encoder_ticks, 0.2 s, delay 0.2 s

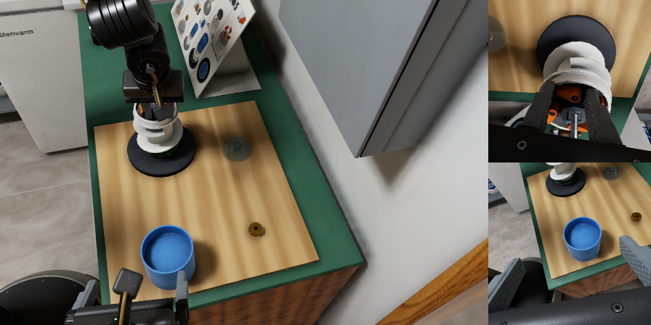R joints 82 51 -58 123 -65 21 -97, 453 -133 280, 2 76 -65, 100 0 3, 110. L joints 127 25 -131 117 -67 18 -100, 475 275 185, 1 20 -98, -100 4 0, 35. Torso joints 716. Camera 541 -329 837, 12 57 -81, 99 -12 6
2982,2623,1392,3448,1314,2287,941,110,3490,2334,559,3383,1287,2250,909,35,716

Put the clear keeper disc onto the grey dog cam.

2982,2624,1393,3450,1314,2287,943,110,3516,2339,568,3380,1274,2280,909,35,716
